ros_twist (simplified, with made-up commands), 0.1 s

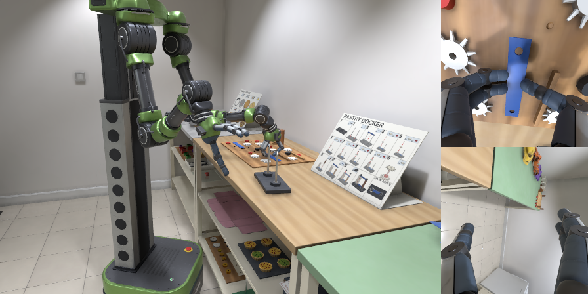R 533 -537 227, 74 -50 -45, 37 -25 89, 126, tips 0 -75 146, 12 74 147, -12 74 147. L 604 166 9, -2 -1 -100, 84 54 -3, 16, tips 0 17 128, 12 -16 131, -12 -16 131. Base. Camera 691 -1395 482, -22 94 -26, 97 23 1

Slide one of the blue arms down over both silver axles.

right_twist: {linear: {x: 0.000, y: 0.000, z: 0.000}, angular: {x: 0.00, y: 0.00, z: 0.00}}
right_gripper: {position: 0.126}
right_thumb: {thumb_x: 0.000, thumb_y: 0.000, thumb_z: 0.000}
right_index: {index_x: 0.000, index_y: 0.000, index_z: 0.000}
right_middle: {middle_x: 0.000, middle_y: 0.000, middle_z: 0.000}
left_twist: {linear: {x: -0.002, y: 0.000, z: 0.054}, angular: {x: 0.00, y: 0.00, z: 0.00}}
left_gripper: {position: 0.001}
left_thumb: {thumb_x: 0.000, thumb_y: -0.012, thumb_z: -0.004}
left_index: {index_x: 0.000, index_y: 0.011, index_z: -0.003}
left_middle: {middle_x: 0.000, middle_y: 0.011, middle_z: -0.004}
cmd_vel: {linear: {x: 0.000, y: 0.000}, angular: {z: 0.00}}
